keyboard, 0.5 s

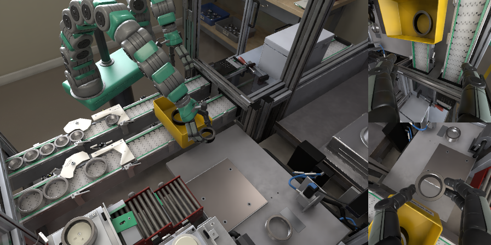R 77 731 582, 54 80 -25, -41 0 -91, 53, tips 0 -34 145, 12 36 147, -12 35 146. L -17 671 910, 28 89 -35, -50 45 74, 126, tips 0 75 146, 12 -74 147, -12 -74 147. Camera 929, 0 76 65, 100 0 0

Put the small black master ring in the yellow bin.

R> a37 r3 w91 q5 x15
